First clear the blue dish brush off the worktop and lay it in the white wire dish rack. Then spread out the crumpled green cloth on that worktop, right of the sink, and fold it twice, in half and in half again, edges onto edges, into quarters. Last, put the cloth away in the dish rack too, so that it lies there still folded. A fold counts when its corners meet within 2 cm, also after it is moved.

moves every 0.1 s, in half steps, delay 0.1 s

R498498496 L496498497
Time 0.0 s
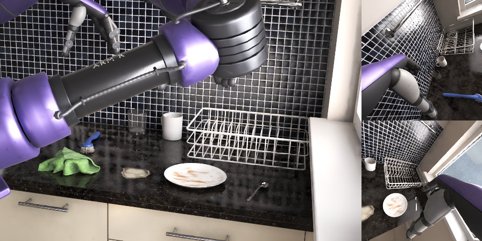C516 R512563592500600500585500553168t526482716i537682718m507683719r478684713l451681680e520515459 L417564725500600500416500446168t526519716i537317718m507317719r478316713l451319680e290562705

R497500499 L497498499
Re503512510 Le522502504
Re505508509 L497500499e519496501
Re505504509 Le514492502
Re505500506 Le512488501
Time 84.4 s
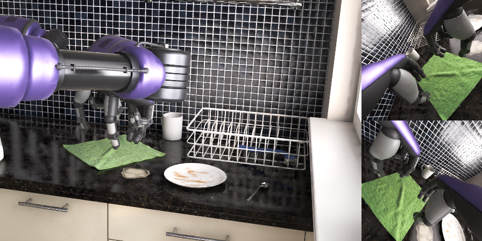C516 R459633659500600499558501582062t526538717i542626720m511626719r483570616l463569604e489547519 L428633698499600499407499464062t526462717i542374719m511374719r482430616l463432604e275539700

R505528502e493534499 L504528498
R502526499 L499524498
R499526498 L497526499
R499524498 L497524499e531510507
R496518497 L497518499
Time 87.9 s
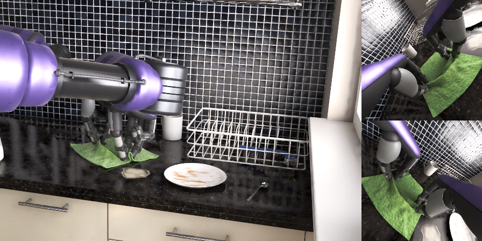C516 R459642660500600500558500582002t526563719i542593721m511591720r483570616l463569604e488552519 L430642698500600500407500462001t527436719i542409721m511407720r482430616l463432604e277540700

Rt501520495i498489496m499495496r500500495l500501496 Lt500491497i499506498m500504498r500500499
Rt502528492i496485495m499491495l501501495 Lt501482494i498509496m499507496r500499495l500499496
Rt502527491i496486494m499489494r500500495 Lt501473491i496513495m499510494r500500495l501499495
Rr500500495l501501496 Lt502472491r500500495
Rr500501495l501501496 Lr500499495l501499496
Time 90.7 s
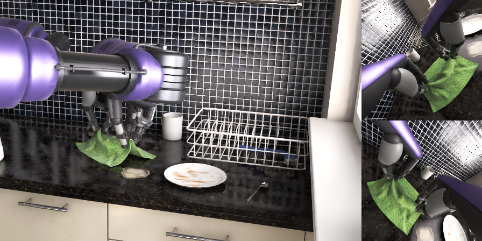C516 R460628662502600501558498581000t526568718i543591720m512593719r482575598l461573589e489543520 L431628698502600501408502462000t527434718i542410720m511409719r483424598l461427589e275537700

R525428521503500496500 L529426521504500498500
R538444530502500495500 L540444529503500496500
R545460535503500494500 L546460537504500495500e562498515
R538474530 L539476531504500495500
R525482521505500497500 L529480521
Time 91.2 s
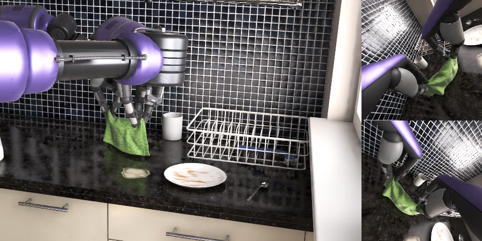C516 R470613669505600503558495581000t526568718i543591720m512593719r482575598l461573589e487535523 L441613706505600504408506462000t527434718i542410720m511409719r483424598l461427589e282535702

R511490508 L511488508
R501494502 L501494502503500496500
hold
R498500496504500498500
R498500496
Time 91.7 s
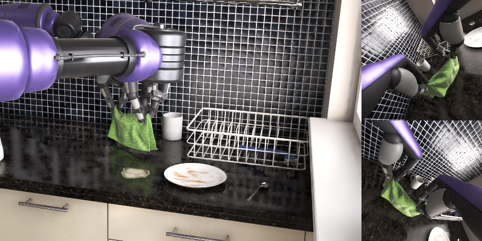C516 R473611672506600505558493581000t526568718i543591720m512593719r482575598l461573589e488535522 L444611708506600505408507463000t527434718i542410720m511409719r483424598l461427589e283535702

hold
hold
hold
hold
R500498496 L496498500
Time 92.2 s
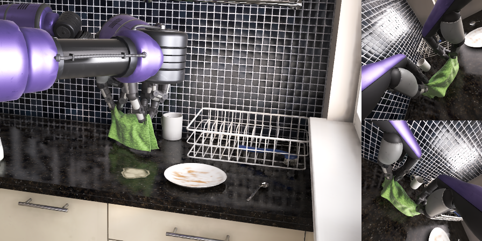C516 R473611672507600505558492581000t526568718i543591720m512593719r482575598l461573589e488535522 L444611708506600506408508462000t527434718i542410720m511409719r483424598l461427589e283535702

R503498492 L493498504
hold
hold
hold
hold
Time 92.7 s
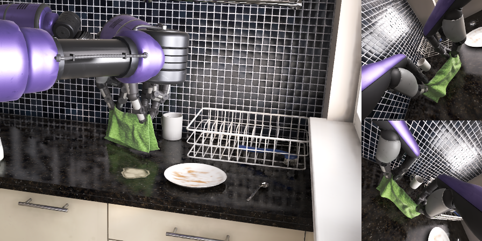C516 R473611671507600506558492581000t526568718i543591720m512593719r482575598l461573589e489535521 L443611709506600505408508462000t527434718i542410720m511409719r483424598l461427589e282535702

hold
hold
R485508488 L485508490
R470518477498500501500 L470518477
R458528468e502534495 L458528468498500501500
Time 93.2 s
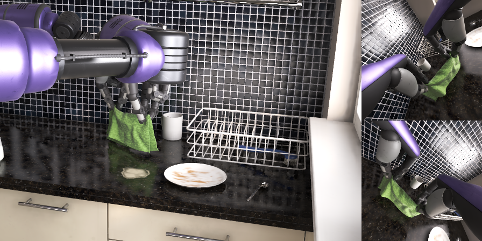C516 R472613669506600505558492581000t526568718i543591720m512593719r482575598l461573589e489536521 L442612707506600506408508462000t527434718i542410720m511409719r483424598l461427589e280535701

R454532463496500502500 L454532463497500504500
R453540461 L453538461
R455540462496500502500 L454540463497500504500
R454540463495500503500 L452540464
R454540463 L453540466497500504500
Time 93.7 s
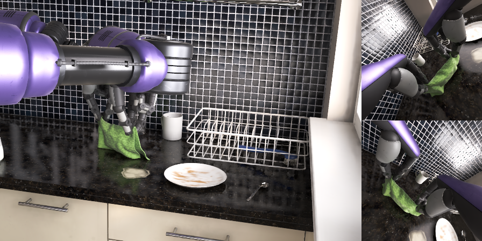C516 R460622660505600505558493581000t526568718i543591720m512593719r482575598l461573589e491542518 L430622698505600505408506462000t527434718i542410720m511409719r483424598l461427589e270536698

R456542464495500503500 L455542465
R455544462e496538497 L455542465497500504500
R455542465e495540496 L456540464
R457538466496498502500e493554495 L456538469497502504500
R465528471e493564490 L466530473
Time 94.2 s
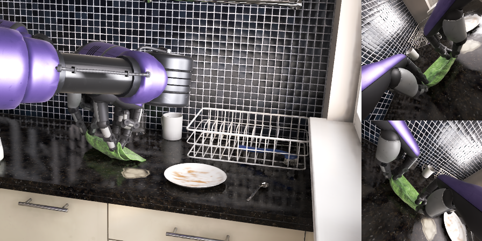C516 R448633651504600504558494581000t526568718i543591720m512593719r482575598l461573589e491551517 L418633689504600504408505462000t527434718i542410720m511409719r483424598l461427589e262536695

R473524478495500503500e492554493 L473522478497500504500
R487512489 L485510490
hold
hold
L499498498
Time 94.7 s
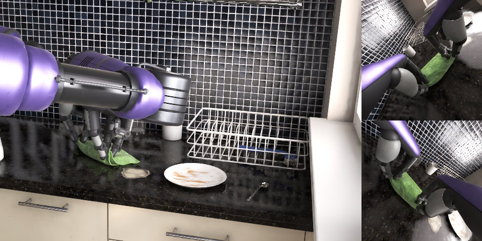C516 R443638647503600502558497581000t526568718i543591720m512593719r482575598l461573589e490557516 L413637685503600503408504462000t527434718i542410720m511409719r483424598l461427589e260536695

Ri495486495r500501500 Lt502474491
Rt502517494i497492497m499494496r500499503l501499503 Lt501482494i498507497m499504497r499501503l501501503
Rt501502498i498504499m499505499r500497511l502497509 Lt500496498i499495499m500493499r500505507l502503509
Rt501492499i499513499m500512500r500497509l502495511 Lt499506499i500487499m500486500r500503510l501502510
Rt501490500i499514500m500512501r500497513l501497511 Lt499509500i499486500m500486501r500502507l501503511
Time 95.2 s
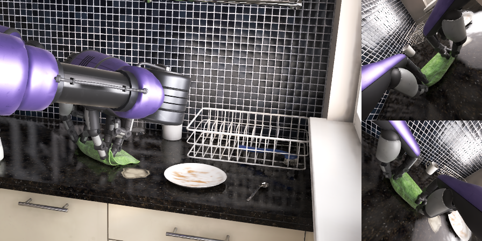C516 R444637647503600502558497581000t526568717i542594720m511595718r482572605l462571595e490557516 L413637685502600503408503462001t527433717i542406720m511405718r482428603l462429594e260536695

Rt500488501i500512499m500510501l500499507 Lt499510500i500487499m500489501r500501504
Rt500495501i500504500m500503500r500498505l500500503 Lt500504500i500495500m500497500r500500504l501502505
Rt500499500r500500502l501500502 Li501500500m500501500r500500504
Rt500502500i500498500m500499500 Lt501499500i500502500r500500504
Rm500499500 Lr500500503
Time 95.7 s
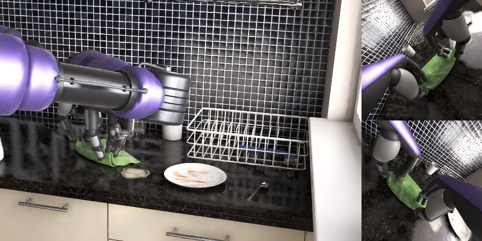C516 R444637647503600502558497581023t527557718i541606720m511606719r483570615l463568604e490557516 L413637685502600503408503462022t526442717i542394719m511394719r483429612l463432604e261536695

Rt500501500 Lr500501503
hold
hold
R495478496 L495478496t500510501i500490501m500490500
R494456492 L495456494t500518501i500482501m500482500
R497436486500498500500 L500438491500506500500t500519500i500482500m500481500
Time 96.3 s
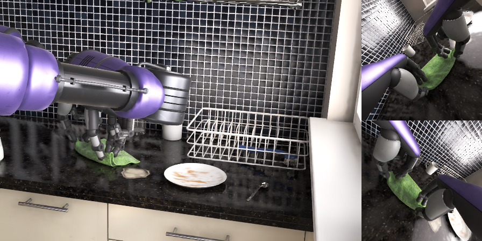C516 R443635647503600502558497581020t526559718i541605719m511605719r483570615l463568604e491554516 L413635685502600503408503462030t526446718i541390720m511390719r483430615l463432604e259535694

R501436479500496500500 L505440488500512500500i500488500
R509456479498492501500 L510462493499522503500
R513480477496488502500 L513484495499532503500i500498500
R517490477496488502500e531504464 L521496496498534501500
R520490474498488501500e531506461 L523496497498534501500
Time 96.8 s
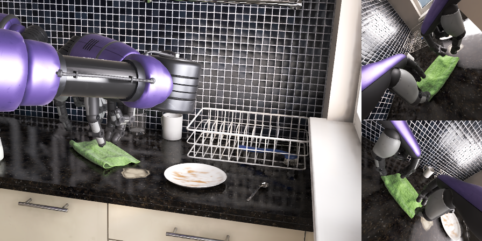C516 R446624642503600502553497585020t526559718i541605719m511605719r483570615l463568604e498548510 L416625683501600502402502481061t526462717i541374720m511374719r483430615l463432604e260534694

R521488471498488501500e530506462 L524494494500534500500
R521490471498488501500 L526494493499534498500
R519492472496488502500 L525496496499534498500e559506521
R521490471496490502500 L525498496499534498500
R521488471499490503500 L525496496500532500500
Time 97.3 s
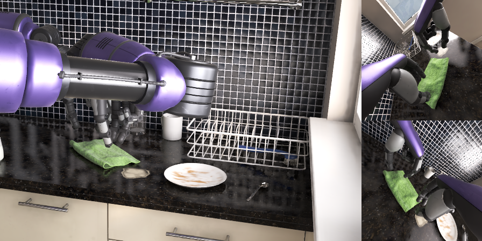C516 R451621634502600502542498591020t526559718i541605719m511605719r483570615l463568604e506547500 L423624682501600501401501516062t526462717i541374719m511374719r483430615l463432604e269534698

R521488471499488503500 L523496492498532501500
R521490471498488501500 L524496494500532500500
R522490473496488502500 L524498494500534500500
R520490474496488502500 L524498494500534500500
R524488472498490501500 L524496494501532502500
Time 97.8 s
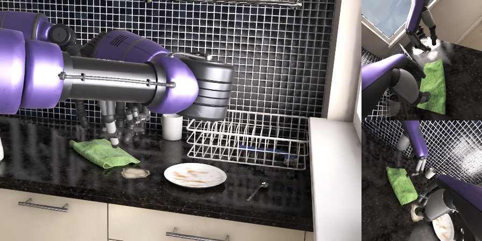C516 R458619627501600501532498595020t526559718i541605719m511605719r483570615l463568604e513545489 L430624681501600501412501548062t526462717i541374719m511374719r483430615l463432604e282537701

R521488471498490501500 L524498494501532502500
R519490472498488501500 L524498494501532502500
R518492475496488502500 L522498495499530503500
R517492476496490502500 L520498494499526503500
R513494482498494501500 L515498494501520502500
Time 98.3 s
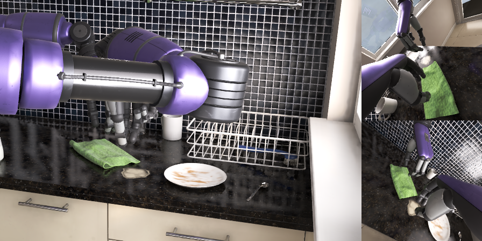C516 R463616620500600500521500598020t526559718i541605719m511605719r483570615l463568604e518543479 L437623679500600499431500573062t526462717i541374719m511374719r483430615l463432604e298541704

R506494486498496501500 L509496495503514501500e558502503
R503496492 Le544502502
hold
L497500499
hold
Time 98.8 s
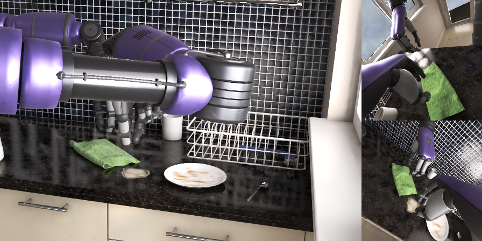C516 R465615618500600500518500598020t526559718i541605719m511605719r483570615l463568604e519542477 L439623679499600500438499579062t526462717i541374719m511374719r483430615l463432604e302540704

hold
hold
L512514498500504500500t500495500i500505500m500505500
L529530499500508500500
L541546497500510500500i500505500m500505500
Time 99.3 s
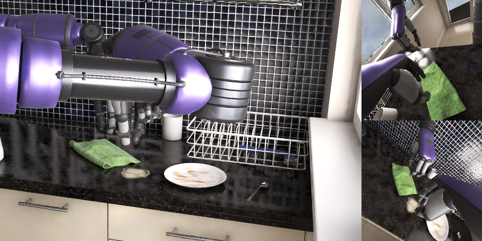C516 R465615618500600500519500598020t526559718i541605719m511605719r483570615l463568604e519542477 L442626679500600500440500580054t527459717i541378719m511378719r483430615l463432604e306542704

L546550496499510498500i500501500m500501500
L534544496501508497500t500493499i500504499m500504499r500499496l500499497
L521536496502504499500t500499500i500501500m500501500r500499500l501500500e560520494
L510528497t500495499i500504499m500504499r500500498l501499498
L504526498t500503501i500499501m500498501r500501502l501500502
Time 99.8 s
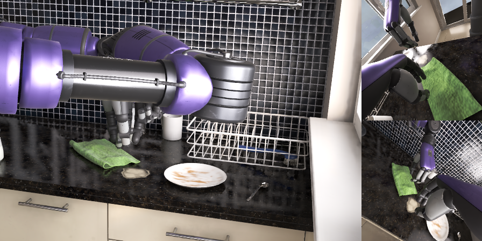C516 R465615618500600500519500598020t526559718i541605719m511605719r483570615l463568604e519542477 L450638678499600499446500584046t527454717i541381719m511381719r483429614l463432603e318547703

L498526501i500499500l500500501
L497522499r500500502
L496512497t500501500i500499500
hold
L497502499
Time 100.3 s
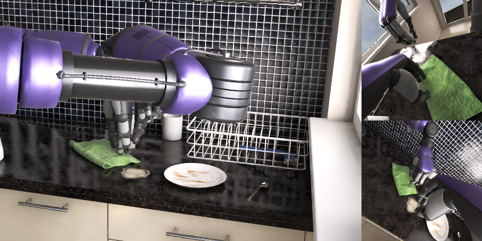C516 R465615618500600499519501598020t526559718i541605719m511605719r483570615l463568604e519542477 L450642678500600499445500584049t526456718i541381719m511380719r483430616l463432604e318549703

hold
Lt500496500i500503500m500505499
Lt500495500i500504500m500505500
Lm500505500
Lt500496500i500504500m500504500
Lt500496500i500504500m500505500
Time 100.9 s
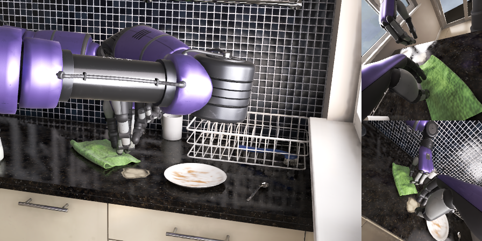C516 R465615618500600500519501598020t526559718i541605719m511605719r483570615l463568604e519542477 L450642678500600499445501584041t527452718i541384719m511385719r483430616l463432604e318549703

Li500504500m500505500
Lt500496500i500504500m500505500
Lt499496500i500504500m500505500
Lt499496500i500504500m500505500
Lt500496500i500504500m500505500
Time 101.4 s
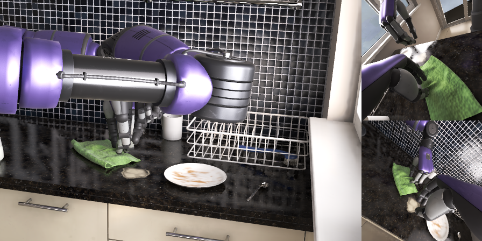C516 R465615618500600499519501598020t526559718i541605719m511605719r483570615l463568604e519542477 L450642678500600499445501584029t526447718i541390719m511393719r483430616l463432604e318549703

Lt500496500i500504500m500505500
Lt500495500i500504500m500505500
Lt500495500i500504500m500505500
Lt500495500i500504500m500505500
Lt500495500i500504500m500505500
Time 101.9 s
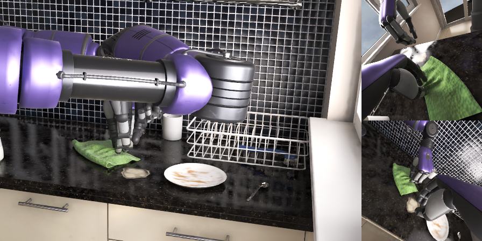C516 R465615618500600499519501598020t526559718i541605719m511605719r483570615l463568604e519542477 L450642678500600499445500584016t526440718i541396719m511401719r483430616l463432604e318549703

Lt500495500i500504500m500505500
Lt500495500i500504500m500505500
Lt500495500i500504500m500506500
Lt500494499i500504500m500506499
Lt500494499i500505500m500506499
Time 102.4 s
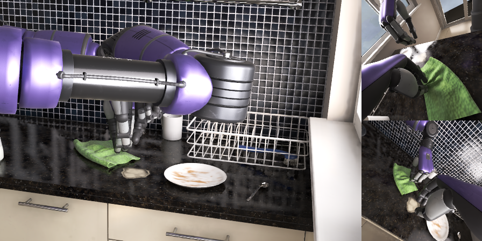C516 R465615618500600499519501598020t526559718i541605719m511605719r483570615l463568604e519542477 L450642678500600499445500584004t527435718i541402719m511407720r483430616l463432604e318549703

Lt500498499i500505500
Li500505500m500502499
Li500506500
Li500506500
Lt500493498i499502499m499505498r500500499
